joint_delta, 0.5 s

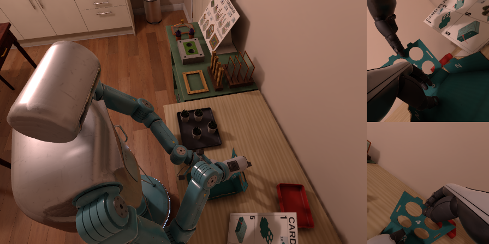R joints 23 23 -17 128 5 -85 40, 520 -214 159, 34 11 -93, 93 -20 32, 0, tips 16 51 121, 21 63 124, 4 63 125. L joints 47 -1 -84 79 -30 -43 78, 483 -189 28, 47 -35 -81, -65 48 -59, 29, tips 16 -25 124, 21 -69 125, 4 -69 125. Torso joints 316. Base. Camera 220 -385 917, 21 50 -84, 91 -42 -2

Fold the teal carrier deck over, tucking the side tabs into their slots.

R257515456598227736592500t501507497i500494498m500496499 L484528491589511447469516t501516501i500500500m500500500 B500500500
